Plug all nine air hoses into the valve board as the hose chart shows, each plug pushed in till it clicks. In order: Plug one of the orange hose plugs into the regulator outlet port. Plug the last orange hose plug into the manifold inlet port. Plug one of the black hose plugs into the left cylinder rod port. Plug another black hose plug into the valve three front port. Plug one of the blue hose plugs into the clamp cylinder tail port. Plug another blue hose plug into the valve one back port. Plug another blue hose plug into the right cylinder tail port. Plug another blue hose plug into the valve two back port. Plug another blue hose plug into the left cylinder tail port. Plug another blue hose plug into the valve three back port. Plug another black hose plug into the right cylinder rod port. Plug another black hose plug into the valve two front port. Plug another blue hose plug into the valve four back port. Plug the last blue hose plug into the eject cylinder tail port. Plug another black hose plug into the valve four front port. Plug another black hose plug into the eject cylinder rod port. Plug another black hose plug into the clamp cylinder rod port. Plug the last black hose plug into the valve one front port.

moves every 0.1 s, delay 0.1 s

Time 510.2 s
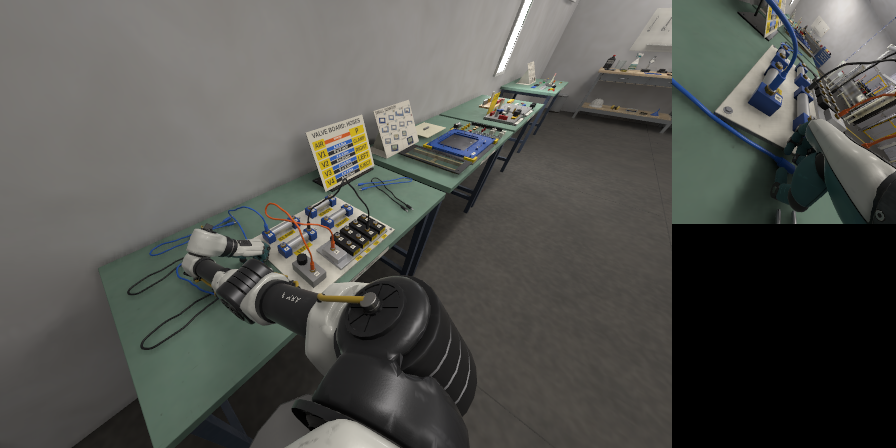C540 R431663382514599503580486558011t517528606i518565608m507544574r490540566l478539559e459597309 E436540

R501500498
hold
hold
hold
Rt500505500i500495500
R502499498
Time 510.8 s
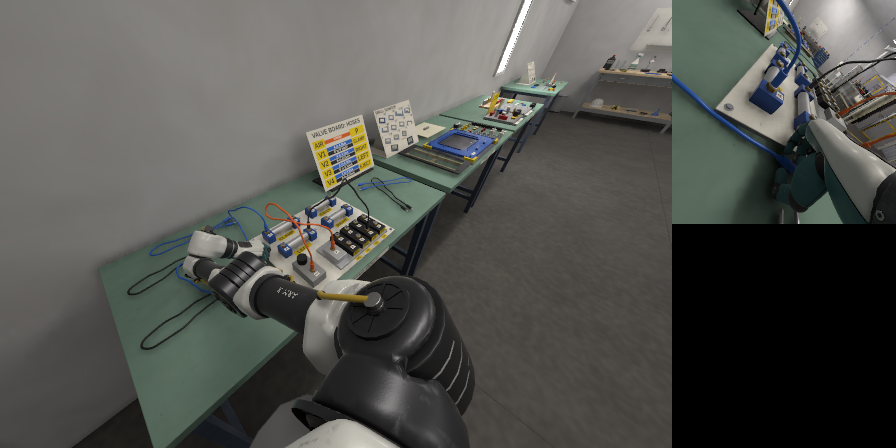C540 R431664382515599503580486558011t517528607i518565608m507544575r490540566l478539560e456593310 E436540

Ri500495500
Rt500502500i500495501
hold
R501499498t500502500i500500499
Rt501500499i501498498m500500499
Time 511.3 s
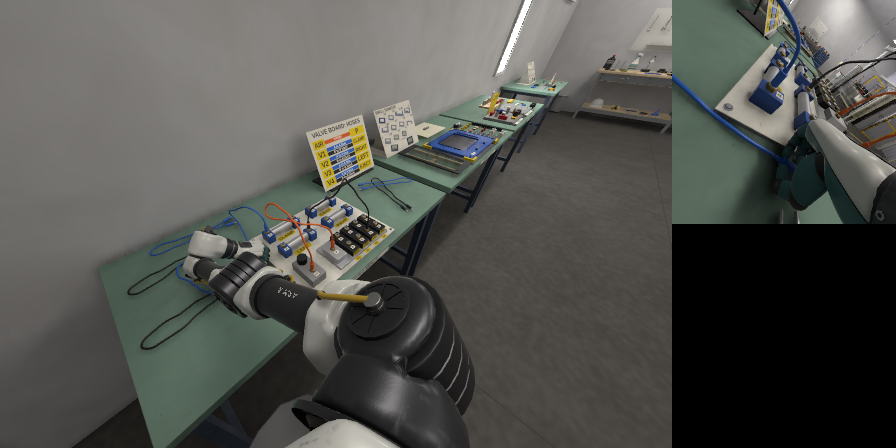C540 R431664382515599503580486558003t517533607i518558609m507544575r490540566l478539560e456593310 E436540

Rt501503497i501495497m500500497r500500497l501500498
Rt501507496i502491496
Rm500500497r500500497l501500497
Rt500508496i501491496m500500497r500500497
Rt500509496i501491496m500500497r500500497l501500497
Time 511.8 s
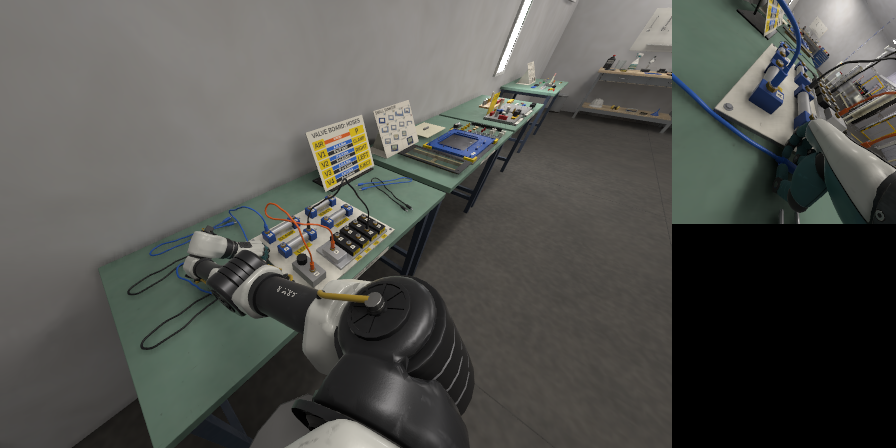C540 R431664382515599503580486558002t518534606i519558607m507544571r490540563l479539557e455592310 E436540

R502497497500499501500m500500497r500500497
R503495493500498502500i502490495m500500497r500500497l500500498
R506495488499497503500m500500497l500500498
R507494484499496504500t501509495m500500497r500501497l500501498
R509496480499494504500
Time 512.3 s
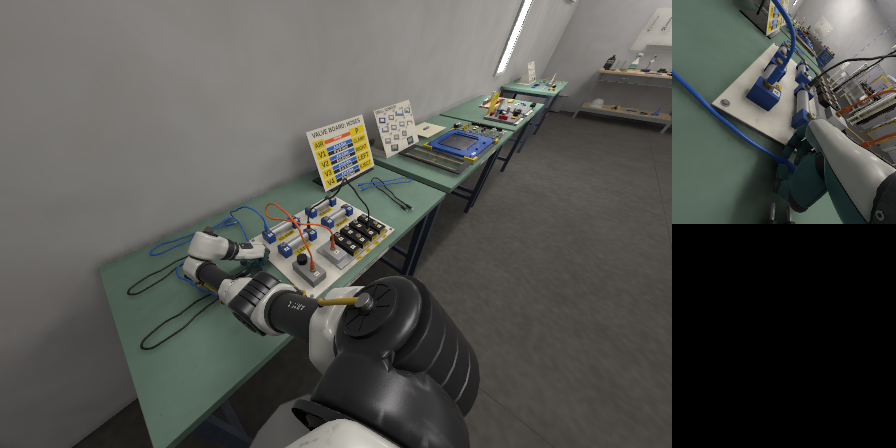C540 R432663379512599503578489561002t518534606i519557608m507544566r490540559l479539553e463604306 E436540

R510498476498493505500m500501498l500501499
R510499476498493506500
R509500478498493506500m500501498r499501499l500501499
R507501484498495504500
R504501490499497502500
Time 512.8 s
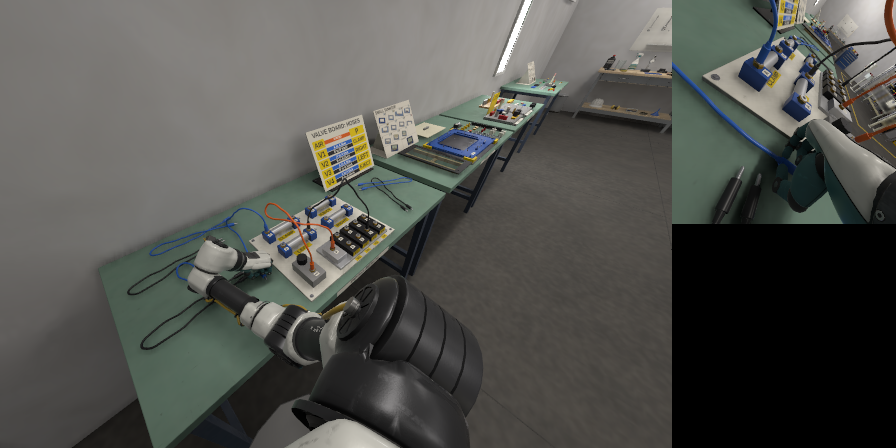C540 R436663368501600501571499571003t518534606i519557608m507545563r490541557l478541551e478621298 E436540

R502500494r500502499l500501500
hold
hold
hold
Rt500509496
Rt500504498i501495498
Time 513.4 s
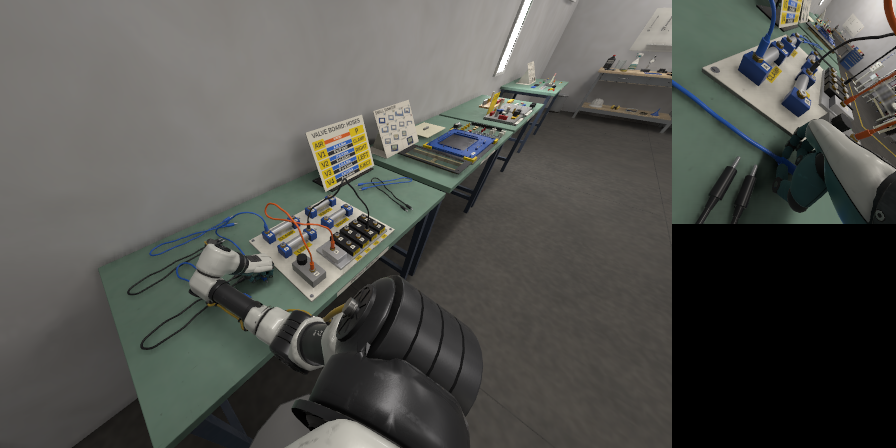C540 R437664366500600500570500572003t518534606i519557608m507545562r490543556l478542551e481624296 E436540

Rt500499500i500501500
Rt500497500i500503500
Rt500495501i499505500
Rt500492502i499509500m500499503r500498502l500499502
Rt500497500i499506500m500498507r500499504l500499503
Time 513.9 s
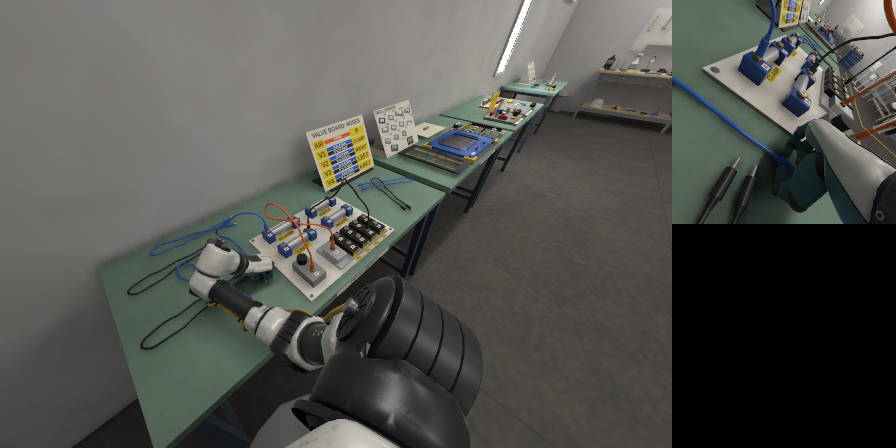C540 R437664366500600500570500572007t518531607i518560608m507545562r490543556l478542551e481624296 E436540

Rm500498508r500497504l501498505
Rm500500506r500499505l500499503
R500497499498500498500i500500499m499501505r500500504l500500503
R500496499494500494500r500500504l500500502
R500496499491500492500m500500502r500500502
